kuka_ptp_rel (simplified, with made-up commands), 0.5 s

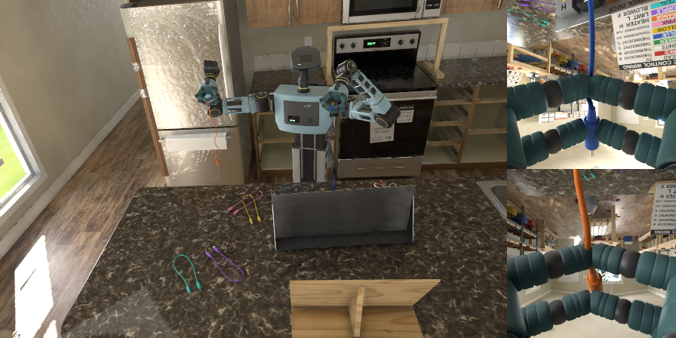R joints 79 68 -17 104 -95 99 103, 479 -363 485, 79 21 -58, -26 96 0, 0, tips 19 -4 108, 19 5 108, -19 4 105, -19 -6 105. L joints 99 52 -40 115 79 -105 -47, 468 216 480, 76 -16 -63, 20 98 -1, 0, tips 19 4 107, 19 -6 109, -19 -10 107, -19 10 107. Torso joints 765. Base. Camera 1910 434 1146, -78 -32 -54, -33 94 -8

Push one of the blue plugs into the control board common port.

R: PTP_REL {A1 0.07, A2 0.00, A3 0.02, A4 0.25, A5 0.03, A6 0.09, A7 0.22}
R: GRIP(0.5)
L: PTP_REL {A1 17.66, A2 -26.09, A3 -31.96, A4 -33.82, A5 10.65, A6 -2.19, A7 21.65}
